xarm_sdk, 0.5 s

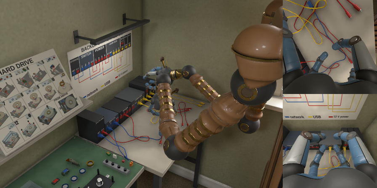R 754 -308 248, 92 -1 -40, -29 -70 -65, 43, tips 0 -31 179, 31 0 179, 0 32 179, -31 0 179. L 595 -199 96, 12 -27 -96, -91 -41 0, 26, tips 0 23 163, 146 0 158, 0 -23 163, -146 0 157. Base. Camera -13 1035 1011, 45 -74 -49, -85 -52 0
right.set_servo_cartesian([753.9, -308.4, 248.4, -121.4, -40.4, -69.0])
right.set_gripper_position(188)
right.move_thumb(0.0, -31.1, 178.8)
right.move_index(30.8, -0.4, 179.2)
right.move_middle(-0.2, 31.8, 179.2)
right.move_ring(-31.2, -0.2, 179.0)
left.set_servo_cartesian([595.2, -198.7, 96.0, 179.9, -16.9, -65.7])
left.set_gripper_position(114)
left.move_thumb(0.0, 23.0, 162.7)
left.move_index(146.1, 0.1, 157.5)
left.move_middle(0.2, -22.7, 162.8)
left.move_ring(-146.0, 0.2, 157.5)
base.move(0.0, 0.0, 0.0)

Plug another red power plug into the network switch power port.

right.set_servo_cartesian([753.9, -308.2, 248.4, -121.4, -40.4, -69.0])
right.move_thumb(0.0, -30.6, 178.8)
right.move_index(30.8, -0.4, 179.1)
right.move_middle(-0.2, 31.7, 179.3)
right.move_ring(-30.9, -0.2, 178.8)
left.set_servo_cartesian([569.5, -124.8, 83.7, 181.1, -14.4, -68.4])
left.set_gripper_position(77)
left.move_thumb(0.0, 20.7, 162.2)
left.move_index(145.7, 0.6, 157.8)
left.move_middle(0.2, -20.0, 162.0)
left.move_ring(-145.6, 0.8, 157.9)
base.move(0.0, 0.1, 0.0)
